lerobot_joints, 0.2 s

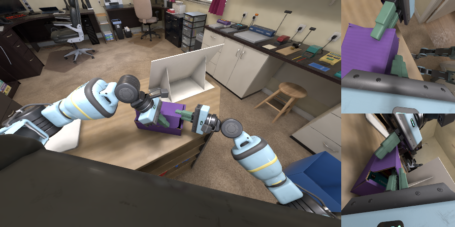R joints 49 24 -43 107 86 -38 -114, 471 48 120, 22 97 -13, 37 3 93, 6. L joints 78 45 -61 121 83 -74 -20, 416 90 102, 3 -55 -84, -100 -5 0, 0. Torso joints 453. Base. Head 12 51. Camera 159 16 503, 62 13 -78, 21 -98 0
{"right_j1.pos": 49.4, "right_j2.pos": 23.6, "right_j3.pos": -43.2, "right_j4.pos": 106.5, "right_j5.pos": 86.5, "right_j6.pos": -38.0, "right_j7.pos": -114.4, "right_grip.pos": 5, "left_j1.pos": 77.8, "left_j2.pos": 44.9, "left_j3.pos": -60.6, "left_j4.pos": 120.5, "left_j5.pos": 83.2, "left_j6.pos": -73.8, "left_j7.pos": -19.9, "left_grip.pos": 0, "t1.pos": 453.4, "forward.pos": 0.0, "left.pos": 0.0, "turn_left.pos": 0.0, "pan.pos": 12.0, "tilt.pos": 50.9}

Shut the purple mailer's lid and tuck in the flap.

{"right_j1.pos": 50.4, "right_j2.pos": 23.8, "right_j3.pos": -43.3, "right_j4.pos": 107.0, "right_j5.pos": 86.2, "right_j6.pos": -39.0, "right_j7.pos": -111.8, "right_grip.pos": 4, "left_j1.pos": 79.2, "left_j2.pos": 43.6, "left_j3.pos": -60.4, "left_j4.pos": 119.6, "left_j5.pos": 84.6, "left_j6.pos": -75.0, "left_j7.pos": -20.8, "left_grip.pos": 0, "t1.pos": 453.2, "forward.pos": 0.0, "left.pos": 0.1, "turn_left.pos": 0.0, "pan.pos": 11.9, "tilt.pos": 50.9}
